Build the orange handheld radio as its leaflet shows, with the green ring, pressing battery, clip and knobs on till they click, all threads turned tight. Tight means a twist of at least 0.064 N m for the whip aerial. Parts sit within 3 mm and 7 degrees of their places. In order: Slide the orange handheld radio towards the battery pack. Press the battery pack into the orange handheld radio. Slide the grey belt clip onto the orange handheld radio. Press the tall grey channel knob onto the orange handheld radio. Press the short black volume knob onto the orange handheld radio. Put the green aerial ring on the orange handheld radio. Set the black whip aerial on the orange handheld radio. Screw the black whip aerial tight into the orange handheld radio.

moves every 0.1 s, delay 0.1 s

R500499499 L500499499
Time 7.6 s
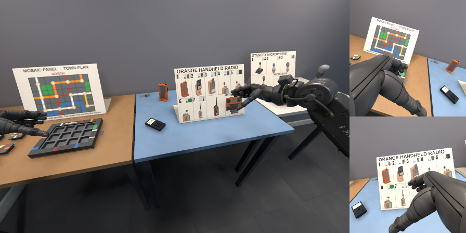C539 R559563352425564517513490599081t513490603i518589604m503590605r489590602l476588586e621575264 L414555310561560552566497425081t513510603i518411604m503411605r489410602l476412586e372570213 E495539

R500498499 L500498499
R500495499e500496500 L500495499e500495500
R500490499e500491500 L500490499e500491500
R500485499e500485500 L500485499e500485500
R500480499e500481500 L500481499e500480500
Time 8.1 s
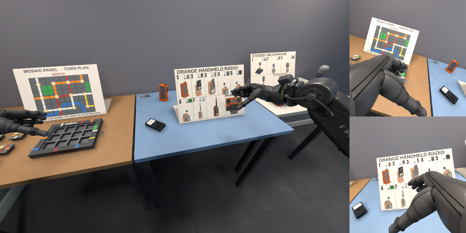C539 R559563352425564517514490599081t513490603i518589604m503590605r489590602l476588586e621575264 L414555310561560552566497425081t513510603i518411604m503411605r489410602l476412586e372570213 E495539

R500476499e500477501 L500476499e500476500
R500471499e499475502 L500471499e499473502
R500469499e499474503 L500468499e499472503
R500469499e499474502 L500469499e499472502
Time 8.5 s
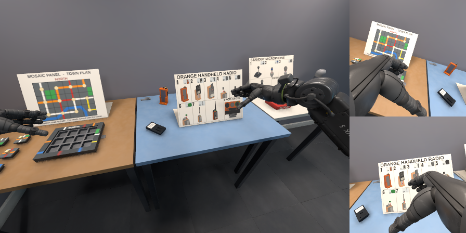C539 R559562352425564517514490599081t513490603i518589604m503590605r489590602l476588586e621575264 L414555310561560552566497425081t513510603i518411604m503411605r489410602l476412586e372569214 E495539

R501472499e500474500 L500472499e500473500
R501472499e500473500 L501473498e500473500
R500473498e500474500 L501473498e500473500
R500473498e500474500 L500473499e500473500
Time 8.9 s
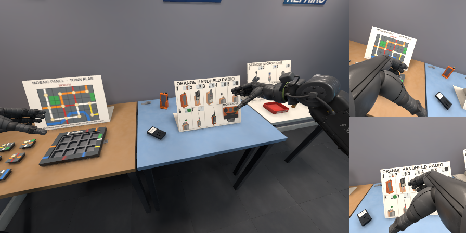C539 R559561352425564517513490599081t513490603i518589604m503590605r489590602l476588586e621575264 L414554310561560552566497425081t513510603i518411604m503411605r489410602l476412586e372569214 E495539

R500473499e500474500 L500473499e500473500
R500473499e500473501 L500473499e500473500
R500474499e500475500 L500474499e500475500
R500473499e500474500 L500474499e500474500
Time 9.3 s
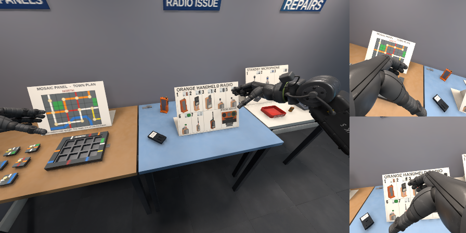C539 R559561352425564517513490599081t513490603i518589604m503590605r489590602l476588586e621575264 L414553310561560552566497425081t513510603i518411604m503411605r489410602l476412586e372569214 E495539

R500473499e500474500 L500473499e500473500
R500474499e500474500 L500474498e500474499
R501474499e500475500 L500474498e500474500
R500475499e500476500 L500475499e500475500
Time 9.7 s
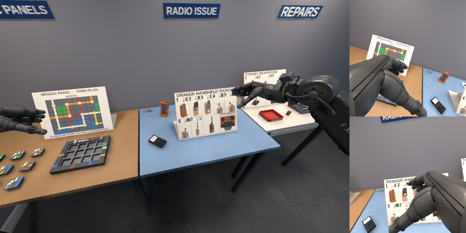C539 R559561352425564517514490599081t513490603i518589604m503590605r489590602l476588586e621574264 L414554310561560552566497425081t513510603i518411604m503411605r489410602l476412586e372569214 E495539

R500474499e500475500 L501474499e500475501
R500473499e500474500 L501473499e500473501
R500473498e500474500 L500473499e500473500
R500473498e500474500 L500473499e500473500
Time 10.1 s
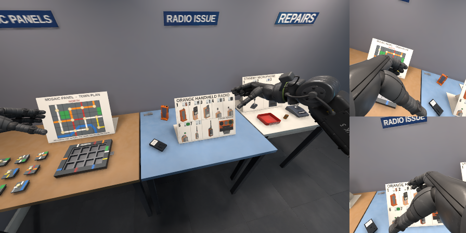C539 R559561352425564517514490599081t513490603i518589604m503590605r489590602l476588586e621575264 L414554310561560552566497425081t513510603i518411604m503411605r489410602l476412586e372569214 E495539

R500474498e500474500 L500474498e500474500
R500475499e500475500 L500474498e500475500
R501475499e500476500 L500475499e500475500
R501474499e500475501 L500474499e500474500
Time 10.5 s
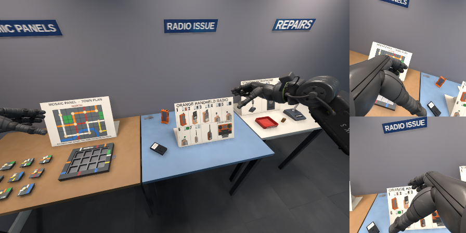C539 R559561352425564517514490599081t513490603i518589604m503590605r489590602l476588586e621574264 L414554310561560552566497425081t513510603i518411604m503411605r489410602l476412586e372569214 E495539

R500475499e500476501 L500475499e500475500
R500478499e500477500 L500478498e500477499
R500482498e500479498 L500482498e501480498
R500487498e500484498 L500488499e501485497
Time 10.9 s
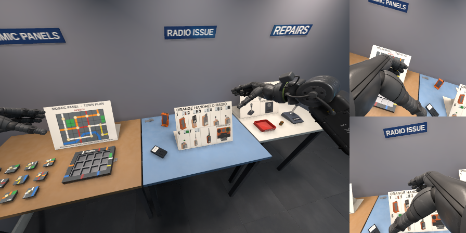C539 R559561352425564517514490599081t513490603i518589604m503590605r489590602l476588586e621574264 L414554310561560552566497425081t513510603i518411604m503411605r489410602l476412586e372569214 E495539

L500493499
hold
hold
hold
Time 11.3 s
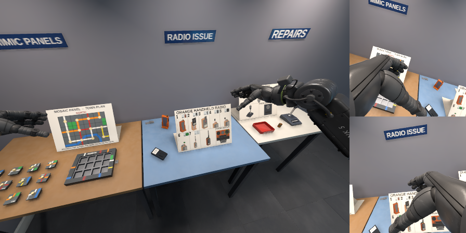C539 R559563352425564517514490599081t513490603i518589604m503590605r489590602l476588586e621575264 L414556310561560552566497425081t513510603i518411604m503411605r489410602l476412586e372570213 E495539

B502497504
B505492511
B510485520
B515479530
